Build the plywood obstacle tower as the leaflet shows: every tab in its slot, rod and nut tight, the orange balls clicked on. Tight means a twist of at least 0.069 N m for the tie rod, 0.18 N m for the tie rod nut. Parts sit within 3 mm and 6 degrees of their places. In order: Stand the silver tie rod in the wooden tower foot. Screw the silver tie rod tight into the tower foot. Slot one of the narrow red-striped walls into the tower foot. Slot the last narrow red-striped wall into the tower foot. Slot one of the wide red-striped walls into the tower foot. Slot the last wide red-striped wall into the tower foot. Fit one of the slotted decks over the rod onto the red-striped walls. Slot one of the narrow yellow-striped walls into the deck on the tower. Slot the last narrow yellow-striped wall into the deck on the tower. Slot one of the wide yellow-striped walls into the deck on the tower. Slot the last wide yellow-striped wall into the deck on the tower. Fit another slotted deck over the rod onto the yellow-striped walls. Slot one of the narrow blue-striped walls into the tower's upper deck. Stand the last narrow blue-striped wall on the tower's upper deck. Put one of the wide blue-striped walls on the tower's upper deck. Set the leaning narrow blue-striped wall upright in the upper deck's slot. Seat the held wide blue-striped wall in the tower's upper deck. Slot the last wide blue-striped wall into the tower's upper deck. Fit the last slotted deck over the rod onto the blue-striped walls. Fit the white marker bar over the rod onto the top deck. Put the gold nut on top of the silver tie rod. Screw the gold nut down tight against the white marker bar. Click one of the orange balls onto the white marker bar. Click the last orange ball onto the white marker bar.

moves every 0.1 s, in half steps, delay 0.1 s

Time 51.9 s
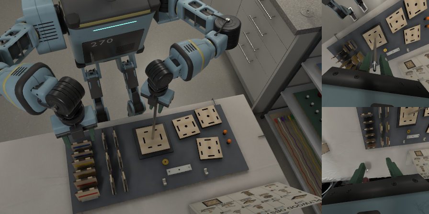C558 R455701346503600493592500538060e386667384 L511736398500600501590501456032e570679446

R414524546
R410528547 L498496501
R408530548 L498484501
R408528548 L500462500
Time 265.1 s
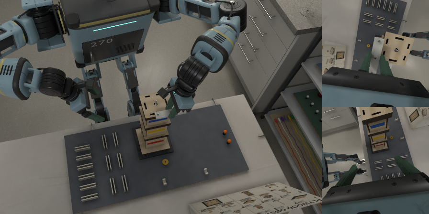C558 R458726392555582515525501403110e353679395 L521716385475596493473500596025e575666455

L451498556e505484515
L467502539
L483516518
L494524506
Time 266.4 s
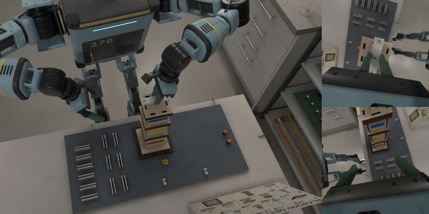C558 R459726392555582515525501403110e353679395 L510719398475597494473499596025e576663457

L500510500
L500510500
L500510500
L501510502
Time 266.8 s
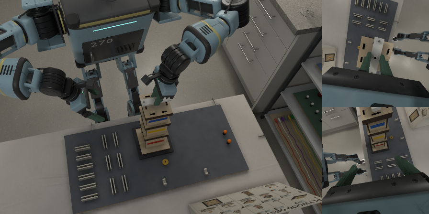C558 R459726392555582515525501403110e353679395 L510721398475597494473499596025e576664457

L501510502
L500512500
L500512500
L500510500
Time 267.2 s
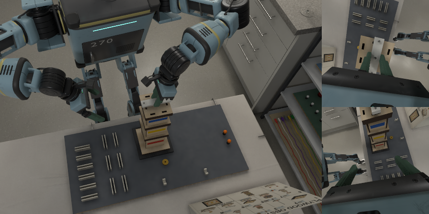C558 R459726392555582515525501403110e353679395 L510723399475597494473499596025e577665457

L500508500
L500510500
L500510500
L500508500
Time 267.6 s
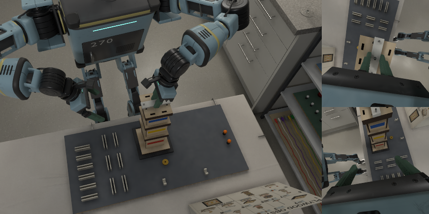C558 R459726392555582515525501403110e353679395 L510725399475597494473499596025e577666457

L500504500502502499500
hold
hold
hold
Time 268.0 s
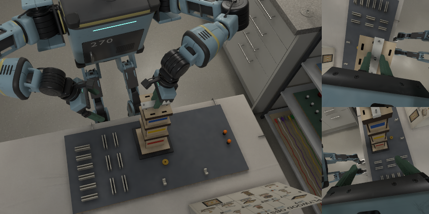C558 R458726392555582515525501403110e353679395 L510726398475597494474499596025e577667456

L500502500500500500516
L500496500
L500482500
L500468500
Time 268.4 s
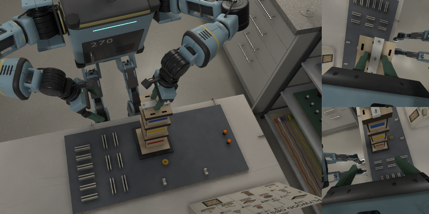C558 R459726392555582515525501403110e353679395 L510725398475597494474499596041e577667456

L500460500
L502456499
L510464499e496480508
L522478497
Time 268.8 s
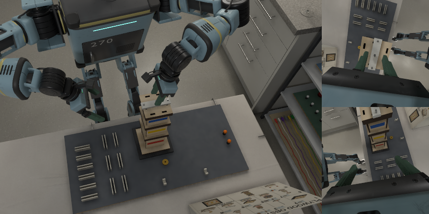C558 R459726392555582515525501403110e353679395 L510716398475597494474499597041e576663457

L537488492
L551498489
L573502486
L588508481
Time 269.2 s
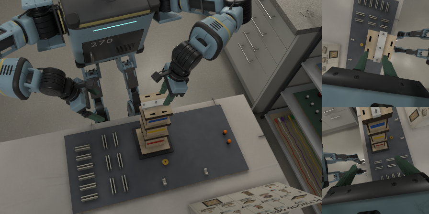C558 R458726392555582515525501403110e353679395 L519714397474596494474499597041e578663460

L586526473499500504500
L571550466499500509505
L538574462496500514500e513548494
L506588462495500516500
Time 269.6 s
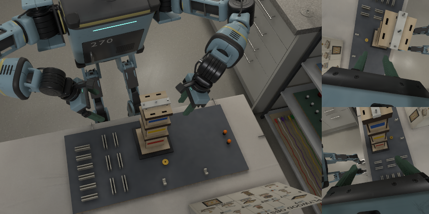C558 R459726392555582515525501403110e353679395 L536722390469595493474498597046e584671463

L488594464493498517500
L482596464493498517500
L482596464494500519500
L480596465494500519500
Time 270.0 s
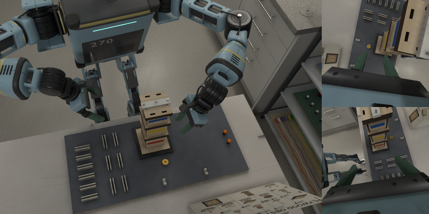C558 R459726392555582515525501403110e353679395 L534742382457590489474499596046e585684460

L480594465494500519500e483566476
L480594465494500519500
L480594465496500518500
L480594465496500518500
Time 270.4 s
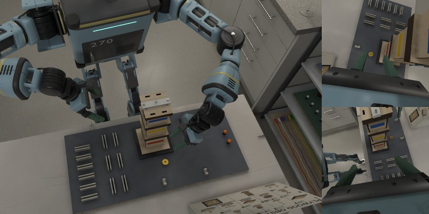C558 R458726392555582515525501403110e353679395 L529763374444582486474499597046e581699454

L482592464494498519500
L483592468493498517500
L483584480494500515500
L487572492497500509500
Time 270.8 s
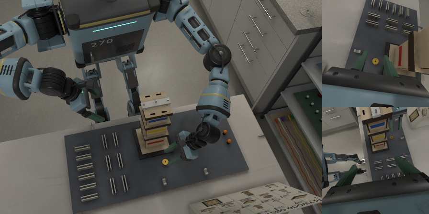C558 R459726392555582515525501403110e353679395 L526783367434573483474499597046e571717449

L492554501
L496536506
L498518507
hold
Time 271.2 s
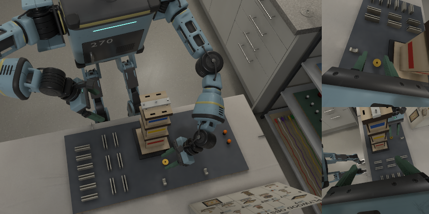C558 R459726392555582515525501403110e353679395 L524794367432571482474499597046e565726448

hold
hold
L498500507499500503500
L496500514
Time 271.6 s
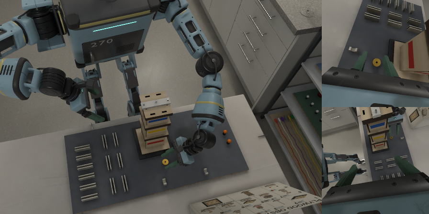C558 R459726392555582515525501403110e353679395 L524794368432571482474499596046e565726448

L496504514
L497506509
L498514507
L499520503
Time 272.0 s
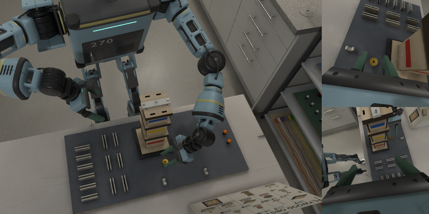C558 R459726392555582515525501403110e353679395 L523795370431570482474499596046e568727450

L500526500
L500530500
L500528500
L498520501
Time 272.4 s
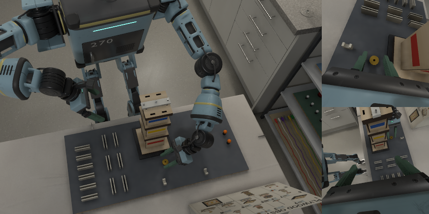C558 R459726392555582515525501403110e353679395 L523801370431570482474499596046e565730450

L500512500
hold
hold
L500500500498500501460
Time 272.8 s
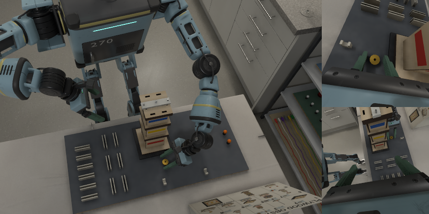C558 R459726392555582515525501403110e353679395 L523803370431570482474499596046e563731450

L500500500498500501460
L500500500500500500460
L500500500500500500472
L500498500
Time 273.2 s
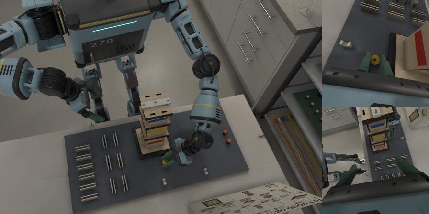C558 R459726392555582515525501403110e353679395 L523803370431570481474500596027e563731450

L500484500
L502466499
L502444499e531462504
L500426500
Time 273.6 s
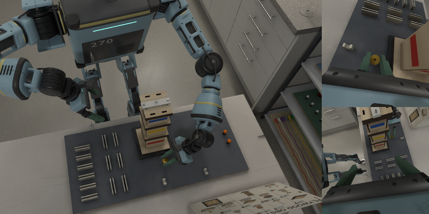C558 R459726392555582515525501403110e353679395 L523798370431570481473500596027e566730451

L503412503501496502500
L507410508501492502500
L512404511500488500500
L515400514500486500500
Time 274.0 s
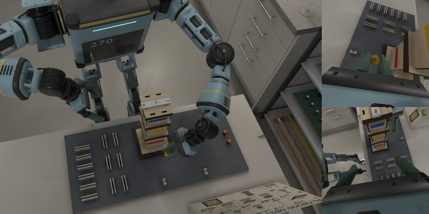C558 R459726392555582515525501403110e353679395 L524779371432570478469500595027e575719454

L516400516501484502500
L516400516501484502500e539434533
L516400516500484500500
L516398516500484500500
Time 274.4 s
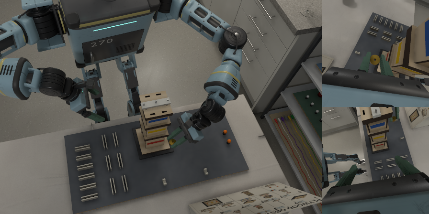C558 R459726392555582515525501403110e353679395 L528757375435570470458500591027e586705461

L516402516501484502500
L515400514500484500500
L516400516500484500500
L514400516500484500500e513440533
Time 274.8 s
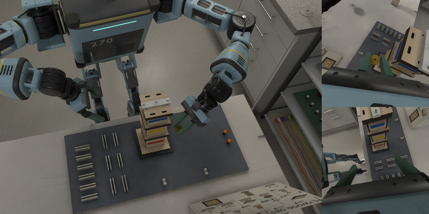C558 R459726392555582515525501403110e353679395 L531735378439570462447500585027e591692469

L503402522500484500500
L489412529500482500500
L460436537501484502500
L433464546501486502500
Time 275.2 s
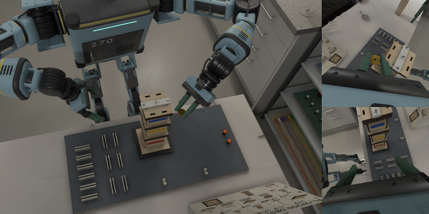C558 R459726392555582515525501403110e353679395 L530715384445570454436500577027e594680477

L419484548500488500500
L420494544500490500500
L434504535501494502500e487468492
L452510527501496502500
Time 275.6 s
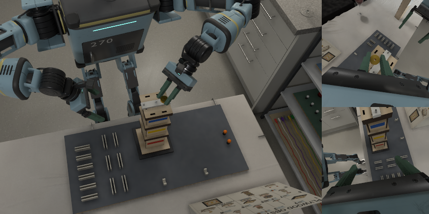C558 R458726392555582515525501403110e353679395 L514713394449570450430499571027e593672479

L475518515
L491522505
L500518500
hold
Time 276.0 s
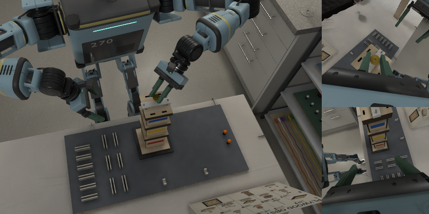C558 R459726392555582515525501403110e353679395 L509717397449570450429499570027e591669477

hold
hold
L500500500501498497500
L499500503
L497502503501500497500
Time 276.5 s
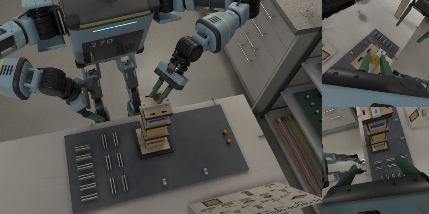C558 R459726392555582515525501403110e353680395 L509717396450571450428499570027e591669477

L500506500
L500510500
L500512500
L500512500
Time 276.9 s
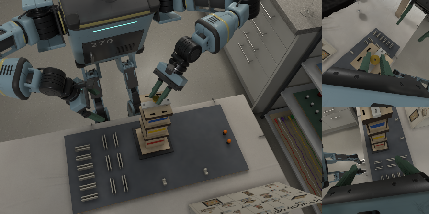C558 R459726392555582515525501403110e353680395 L509719397451571450428499570027e591669476

L500512500
L500512500
L500510500
L500508500
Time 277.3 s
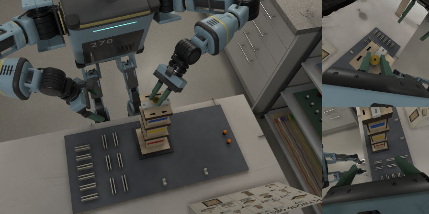C558 R459726392555582515525501403110e353680395 L509721397451571450428499570027e591671476

hold
hold
L498502501502500499510
L498500501502500499509
L498500501503500497500
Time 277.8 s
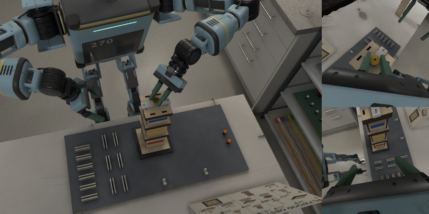C558 R459726392555582515525501403110e353680395 L509721397451571450428499570027e591671476

L499500503508500493500
L501502502515500487500
L501502502518500484500e477470476
L503504501521500480500
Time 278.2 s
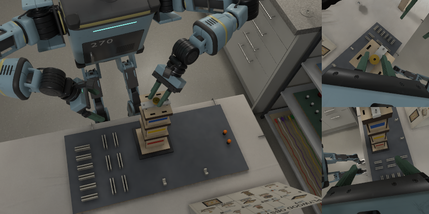C558 R459726392555582515525501403110e353680395 L509722397456578456428499570036e589668473

L503506501524500477500
L503504501524500477500
L503502501524500477500
L503502503524500477500
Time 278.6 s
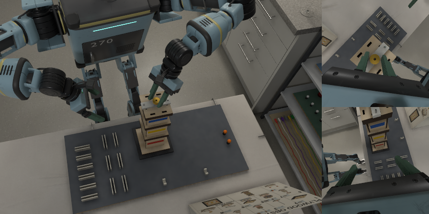C558 R459726392555582515525501403110e353679395 L509722397470591471428499570036e582662466

L503502503524500477500
L503502503524500477500
L503502503524500477500e451474466
L503500503520500478500
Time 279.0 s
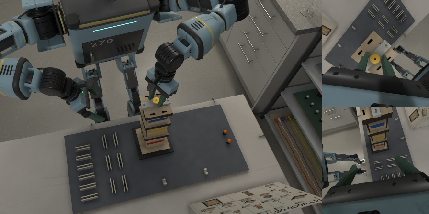C558 R459726392555582515525501403110e353679395 L510723398486598488428498570036e573657458

L501500504519498481500
L501500504515500487500
L503500501509500490500
L502500499
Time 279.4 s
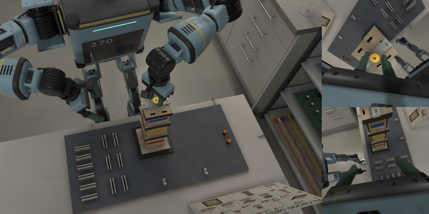C558 R458726392555582515525501403110e353679395 L511723399498600501428498569036e565654452

hold
hold
L500500500500456500500
L500500500499412498500
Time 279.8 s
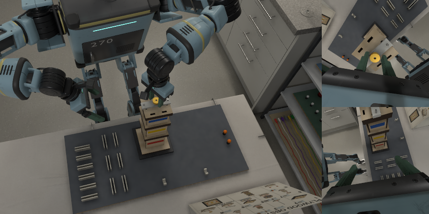C558 R459726392555582515525501403110e353679395 L511723399499600502425498566036e563654452

L500500500499394498500e482470508
L500500500499394498500
L500500500499394498500
L500500500499394498500e476468510
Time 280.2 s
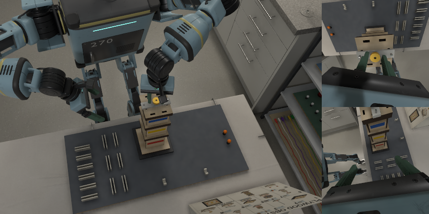C558 R458726392555582515525501403110e353679395 L511723399500600502400500494036e560648453

L502500499500394500500
L500500500499394498500
L500500500499396498500e468466511
L500498500499398498500e475474508
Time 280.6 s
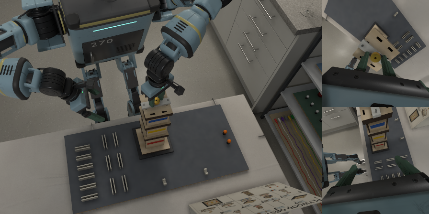C558 R459726392555582515525501403110e353679395 L511723399500600502435502424036e554642455

L500498500499398498500e487488504
L502502499499398498500e498498501
L502500499500398500500
L500498500498396501500
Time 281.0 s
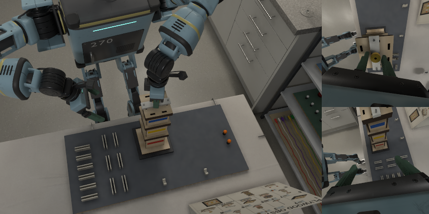C558 R459726392555582515525501403110e353679395 L511723399500600503506503400036e551639456

L498500501499394498500
L500500500499400498464
L500500500500466500500e500500500
L501500502501554502500e555540488
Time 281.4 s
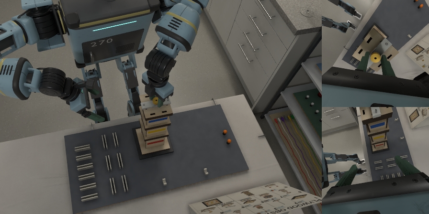C558 R458726392555582515525501403110e353679395 L511723399500600502570502429028e544633458

L498500501501600502500e576562481
L498500501501612502500e567566480
L498500501501614502500
L498500501501612502500
